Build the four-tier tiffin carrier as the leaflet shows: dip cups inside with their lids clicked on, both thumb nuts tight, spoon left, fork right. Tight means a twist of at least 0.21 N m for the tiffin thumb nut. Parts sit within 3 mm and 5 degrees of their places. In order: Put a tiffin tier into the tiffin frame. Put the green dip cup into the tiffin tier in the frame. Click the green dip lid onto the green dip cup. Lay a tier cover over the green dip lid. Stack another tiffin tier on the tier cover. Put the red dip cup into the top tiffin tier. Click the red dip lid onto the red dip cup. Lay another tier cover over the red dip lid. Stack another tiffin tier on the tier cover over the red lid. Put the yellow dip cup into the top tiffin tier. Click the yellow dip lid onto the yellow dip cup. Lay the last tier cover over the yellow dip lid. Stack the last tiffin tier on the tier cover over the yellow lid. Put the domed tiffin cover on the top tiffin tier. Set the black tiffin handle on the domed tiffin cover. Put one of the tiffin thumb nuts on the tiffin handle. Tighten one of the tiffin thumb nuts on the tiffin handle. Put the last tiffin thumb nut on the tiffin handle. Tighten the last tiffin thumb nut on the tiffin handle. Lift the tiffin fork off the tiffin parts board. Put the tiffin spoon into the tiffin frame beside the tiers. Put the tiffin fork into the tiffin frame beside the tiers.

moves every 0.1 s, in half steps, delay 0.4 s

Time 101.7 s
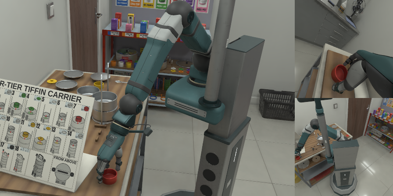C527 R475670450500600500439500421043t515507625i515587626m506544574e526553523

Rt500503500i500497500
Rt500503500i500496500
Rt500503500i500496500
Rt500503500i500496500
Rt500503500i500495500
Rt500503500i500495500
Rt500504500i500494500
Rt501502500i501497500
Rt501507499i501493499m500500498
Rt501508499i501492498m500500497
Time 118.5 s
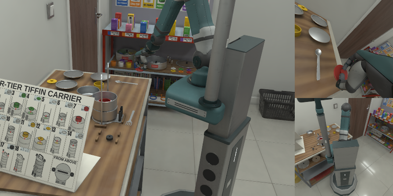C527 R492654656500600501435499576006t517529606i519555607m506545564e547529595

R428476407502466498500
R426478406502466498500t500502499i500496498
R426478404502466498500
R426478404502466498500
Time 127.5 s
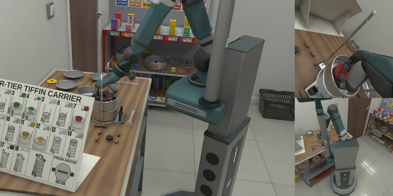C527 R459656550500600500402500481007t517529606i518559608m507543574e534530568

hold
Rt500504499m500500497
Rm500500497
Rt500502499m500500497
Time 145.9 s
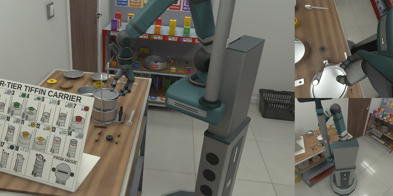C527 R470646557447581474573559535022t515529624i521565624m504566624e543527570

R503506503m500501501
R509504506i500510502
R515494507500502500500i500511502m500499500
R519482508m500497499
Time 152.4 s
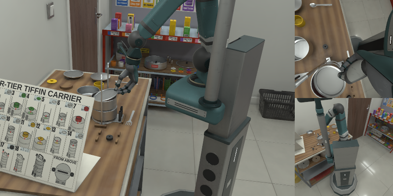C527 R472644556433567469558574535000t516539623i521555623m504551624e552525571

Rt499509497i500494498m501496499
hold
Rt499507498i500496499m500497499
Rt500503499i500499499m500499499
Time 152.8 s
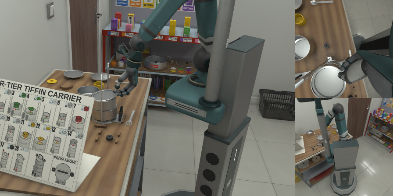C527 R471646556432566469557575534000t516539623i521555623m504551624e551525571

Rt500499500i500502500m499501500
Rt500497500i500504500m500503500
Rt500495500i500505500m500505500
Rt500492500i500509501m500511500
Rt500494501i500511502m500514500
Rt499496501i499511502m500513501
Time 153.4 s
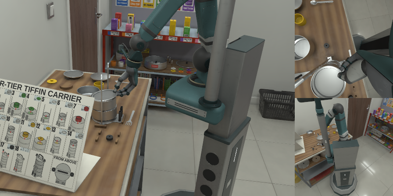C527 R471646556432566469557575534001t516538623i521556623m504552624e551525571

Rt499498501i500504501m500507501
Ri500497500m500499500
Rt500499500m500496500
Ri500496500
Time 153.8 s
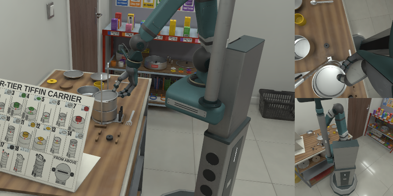C527 R471646556432566469557575534020t516531624i521566625m504565624e551525571

hold
hold
R502500500
R507500504
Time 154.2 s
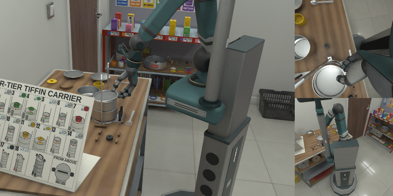C527 R471646556432566469557575534021t515529624i521565625m504565625e551525571

R513498507
R519490508500502500500
R522480511
R526472512500502500500
R526470512500502500500
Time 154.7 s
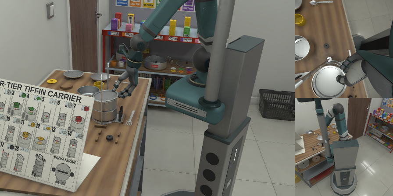C527 R472646556432566469557575534021t515529624i521565625m504565625e552525571

R517480508
R505492503
hold
hold
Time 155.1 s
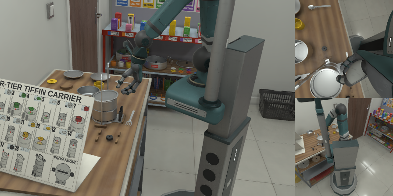C527 R477642558431566470557575534021t515529624i521565625m504565625e559524573

hold
hold
hold
R490516500t500501500i500499500
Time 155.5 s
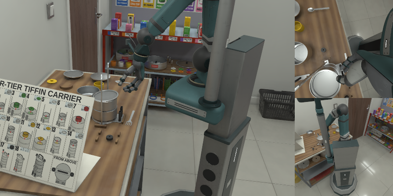C527 R478640559431566470557575533021t515529624i521565625m504565625e563524573

R482530498t501506499i500495499m500498500
R478530495t500502500i500498500m500499500
R483520494t501507498i500495498m500497499
R485516493t499500500i500499500m500499500
R487514495t500506498i500496499m500498499
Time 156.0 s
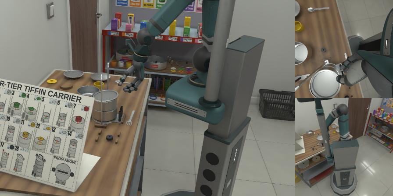C527 R478641559431566470557575533021t515529624i521564625m504565625e561524573

R489510496500498500500t500499501i500502501m500501501
Rt501505499i500498499m500498500
Rt501509497i500495498m500497499
Rt500501501i500498501m500496500
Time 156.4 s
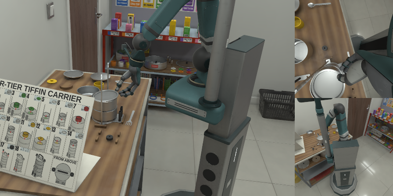C527 R473647558431566470557575533012t515534623i521560624m504563625e552525571

Rt499494502m500496501
Ri500506501
Ri500505500m500496500
Rm500495500
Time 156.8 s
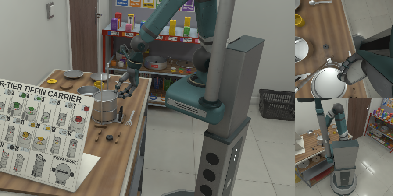C527 R472648557431566470557575534007t516538623i521558624m504561625e551525571

Rm500495500
Rm500495500
Rt501507498i500497499m500499499
Rt500506500i500496500m500498500
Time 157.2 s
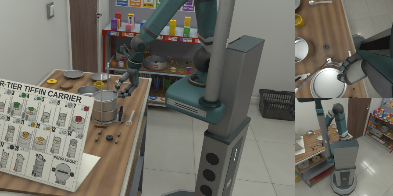C527 R472648557431566470557575534011t515532624i521561625m504557625e551525571

Rm500499500
Rt500497501m500500501
Rt500497500i500496501
Ri500496500m500500499
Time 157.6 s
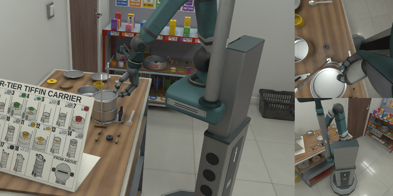C527 R472648557431566470557575534007t515535624i521561625m504552625e551525571

Ri500495500
Ri500494500
Rt500507498i500496499m500497499
Rt501513496i499494496m500495498
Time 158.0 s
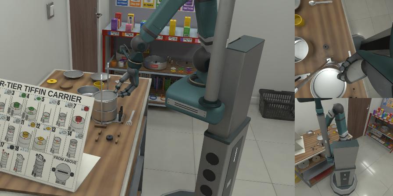C527 R472648557431566470557575534006t515534625i521558625m504552626e551525571

Rt502517495i499492495m501494498
Rt501514496
R500498500
R500494502m500494497
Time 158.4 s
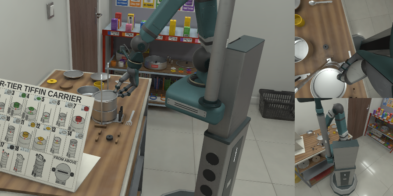C527 R472648557431566470557575534001t515535624i521552626m504551625e551525571

R502490502
R508484500
R515480497500500498500
R525480497501498496500
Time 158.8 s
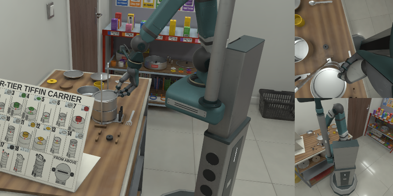C527 R472648557431566470557575534000t515538624i521553624m505551625e551525571

R529482496501498494500t501513495i499492497m501493497
R521488496
hold
R500500498
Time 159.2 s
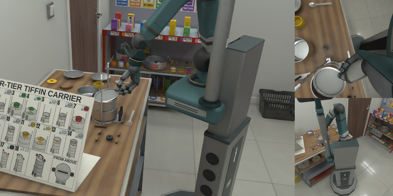C527 R475644557432567470558574534000t515538624i521552624m504551625e557524572

hold
hold
hold
Rm500492495
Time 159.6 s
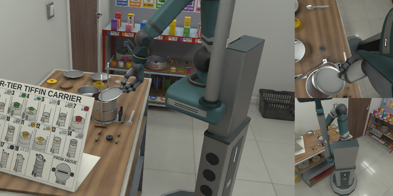C527 R478642557434568469559573535000t516538624i520552624m505550626e560524573

hold
hold
R494502499498500508500
R486506497497500516500
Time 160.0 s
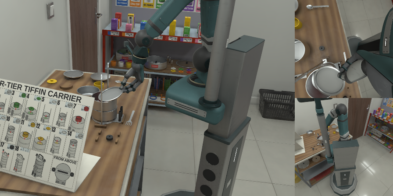C527 R478642556434568469559573535000t516538624i520552624m505550626e560524573

R484508497496502520500
R484508499496502520500
R486506499497500516500t499513496i500493498
R490504500497500512500
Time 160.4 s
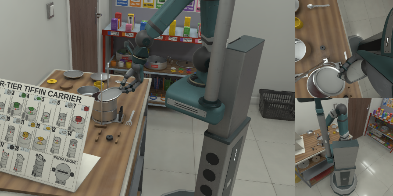C527 R477643556432566469557575534000t516538624i520552624m505550625e560524573

R494502499
hold
R500500500
hold
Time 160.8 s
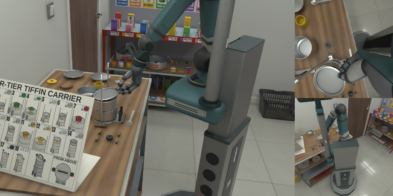C527 R473644556424556467547582532000t516538624i520552625m505550625e558524572

hold
R495496503500502498500t500514494i500495497
R489494504501502496500
R489498504501502494500
R493502503501502494500
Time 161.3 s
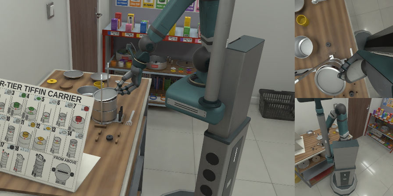C527 R473644556423555467546583531000t515538624i521551625m505550625e558524572

R498504502501502494500
R500504500501500494500
R498504500501500494500
R498502500502500492500t499513496m500491495
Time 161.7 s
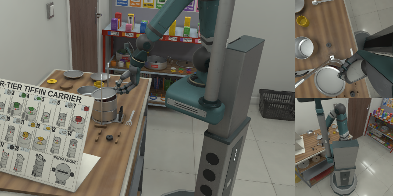C527 R471644556425558469550581531000t516538623i521552624m505550625e556525572

R500502500502500492500
R500502500502500492500
R498502500502500492500
R500502500502500492500
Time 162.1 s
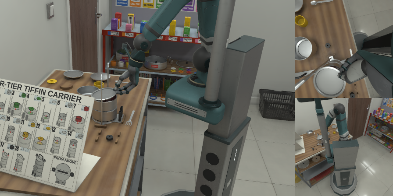C527 R471645556428562470554578532000t515539623i521552624m505550625e554525572

R500502500502500492500
R498502502502500492500
R498502502502500492500
R500502500502500492500
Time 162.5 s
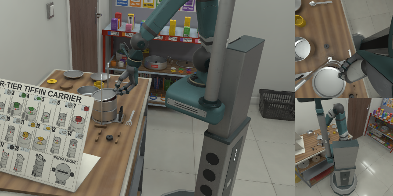C527 R471645556431566470557575533000t515538624i521552624m504550625e553525571

R500502500501500494500
hold
hold
hold
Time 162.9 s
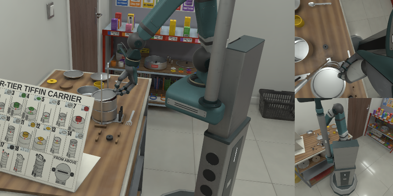C527 R471646556434570471561572533000t515538624i521553625m504550625e551525571

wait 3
R498500500501500496500
R498500500501500494500
R498502500502500492500
R498502500501500494500t500513495i499494498m501490494
R498500500501500494500
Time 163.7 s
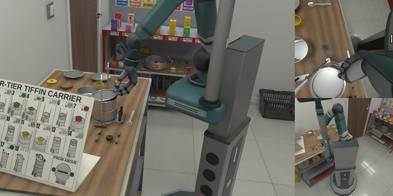C527 R471646556436571471563570534000t515538624i521553625m504550625e549526571

R498500500502500492500
R498502500502500492500t502508497i499493498m502499500
R498502498501500494500t502509497i499492497m502498500
R498502498501500494500t502505498i500495498m502499500
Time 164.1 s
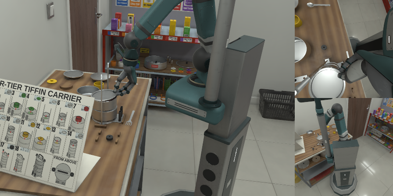C527 R471646556439574472566567534000t515542623i521551624m503547623e548526570

R498500500501500494500
Rt501507498i500495498
Rt501508497i499494497m500497498
Rt501507498i499495498m500498499
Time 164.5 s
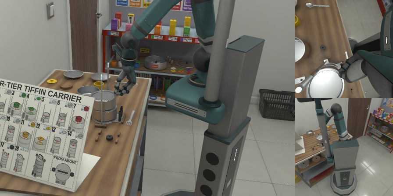C527 R471647556443577472569563535000t515542623i520551625m504548624e546526570

Rt501506498
hold
Rt501502499i500498499m500499499
hold
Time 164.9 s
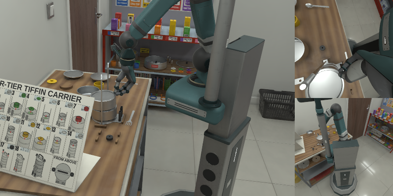C527 R471647556445579473570562535000t515542623i521551624m505548624e545527570

hold
Rm500499500
R502500500
hold
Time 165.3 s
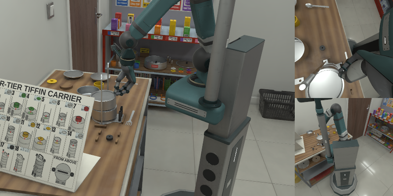C527 R471647556445579473570562535000t515542623i521551624m505548624e545527570

R502502500t500498500i500502500m500503500
Rt499492501i500508501m500510501
Rt499488502i500512501m500512501
Ri500512501m500511500
Rt500493501i500507500m500509500
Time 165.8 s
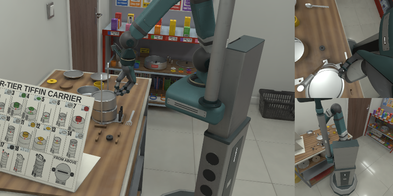C527 R472647556445579473570562535000t516542623i521551624m504548625e545527570

Rm500505500
hold
hold
hold
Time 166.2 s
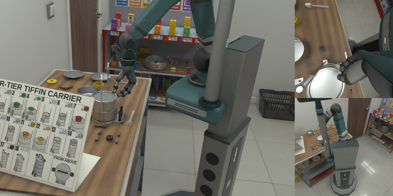C527 R472647556445579473570562535016t515531624i521564625m504561625e545527570

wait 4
R502498502
R505498503
R511498504500502500500
R513492507
R515484507
R517476508
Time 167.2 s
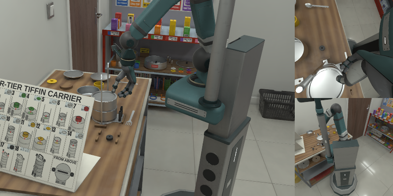C527 R472647556445579473570562535021t515529624i521565625m504565625e545527570

R517472508500502498500
R511480506
R503492503
R500500500500500500500
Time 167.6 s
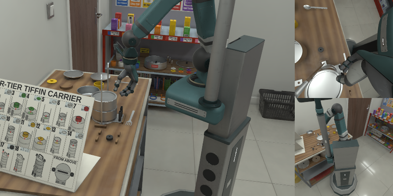C527 R475645558444579473571562535021t515529624i521565625m504565625e550525571

hold
hold
hold
hold
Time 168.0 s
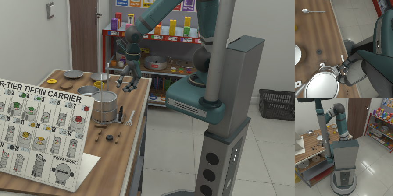C527 R477641559445579474571561534021t515529624i521565625m504565625e553525572

R490470508500492500500t500488500i500512500m500512500
R478440518500480500500t500476500i500524500m500521500
R451420530500458502500t500466500i500533501m500529501
R424420539502438502500t500466497i500536495m500536497
R404434537503426505500t500468492i500533489m500535491
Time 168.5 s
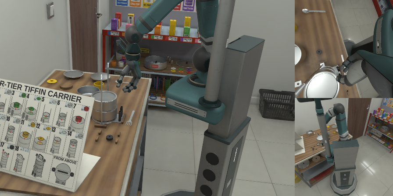C527 R477641559445579474571561534021t515529624i521565625m504565625e553525572

R400456528503422507500t501476490i500521489
R399476515504420509500t500484491i500513492m500515492
R397490504506420511500t499492494
R395504496507420514500t498497497
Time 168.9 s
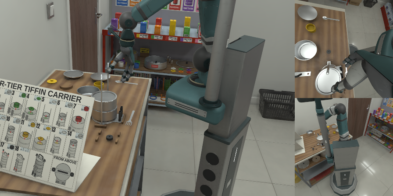C527 R468627564453579460559562553086t515496625i521599626m504595626e555525573

R396514490509422516500t500499499
R397524482510424519500
R397532476512424519500
R397538468514424521500
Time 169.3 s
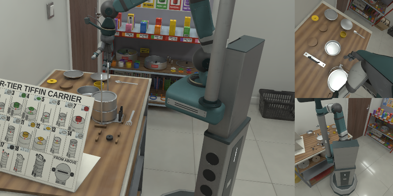C527 R448620566478578442518562577096t515472615i521621614m504621616e540528574

R397544464515424524500
R401548458517426526500
R401554456519428527500
R402558452522428529500
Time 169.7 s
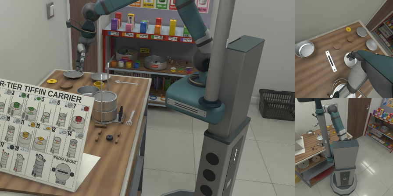C527 R425625563505582443461554575096t515472614i521622614m504622615e518538573

R404560451524430530500
R410560452526432532500
R414562451529434535500
R418562454531434537500
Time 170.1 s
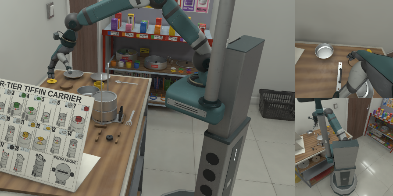C527 R405635555517591461420536548096t515472614i521622614m504622615e503551570

R425558457533440536500
R442546467528452531500
R460534475521466525500
R479518485511480515500
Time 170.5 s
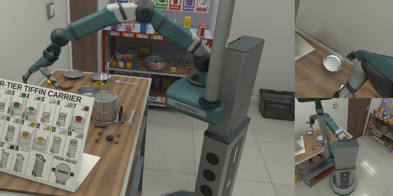C527 R386648547509599487401510508096t515472614i521622614m504622615e492566565

R491506492505492507500
R498502498
hold
hold
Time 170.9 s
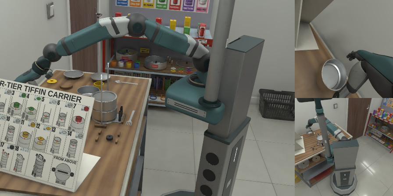C527 R375656542493600504403494478096t515472614i521622614m504622615e489574563

hold
hold
R502520500
R502540500498502500500
